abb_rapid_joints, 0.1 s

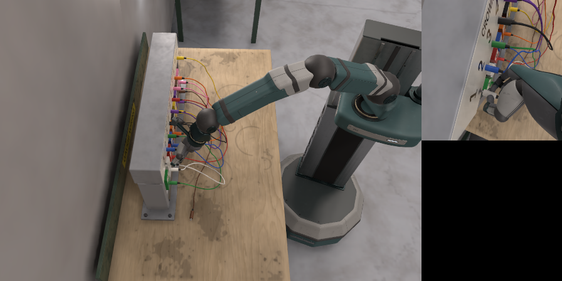R joints 52 53 61 40 135, 544 -598 257, 79 -32 -52, -59 -16 -79, 2, tips 17 34 106, 19 57 109, 7 45 62. Torso joints 703. Base. Camera 1050 -263 1340, -51 -19 -84, -36 93 0
MoveAbsJ [52.0,53.3,60.5,39.5,135.3], vmax, fine, tool0;
g_MoveTo 1.8;
Set_thumb [16.7,34.1,106.3];
Set_index [18.6,57.0,109.0];
Set_middle [6.7,44.7,62.4];
Set_torso [703.1];
Set_base [0.0,0.0,0.0];

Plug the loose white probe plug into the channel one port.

MoveAbsJ [52.0,54.2,58.8,40.3,135.0], vmax, fine, tool0;
g_MoveTo 0.0;
Set_thumb [18.7,44.6,101.8];
Set_index [20.5,45.6,102.4];
Set_middle [6.7,44.7,63.2];
Set_base [-0.1,0.0,0.0];
